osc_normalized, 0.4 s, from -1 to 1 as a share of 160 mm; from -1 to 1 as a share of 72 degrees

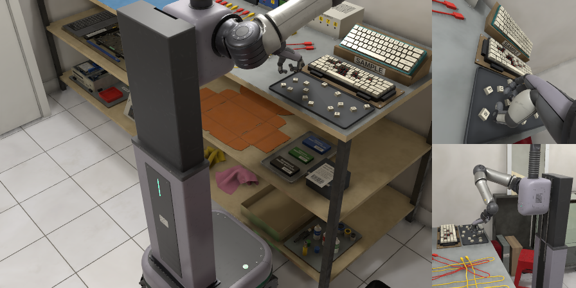R 388 -38 49, 0 0 -100, 81 -58 0, 11, tips 14 23 91, 14 56 91, 6 37 62, -8 34 56. Base. Camera -784 -1043 976, 50 60 -62, 75 -66 -4

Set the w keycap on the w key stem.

[-0.066, 0.022, -0.021, 0.004, 0.002, -0.019, 0.71, 0.000, 0.000, 0.000, 0.000, 0.000, 0.000, 0.000, 0.000, 0.000, 0.000, 0.000, 0.000, 0.000, 0.000, 0.000]
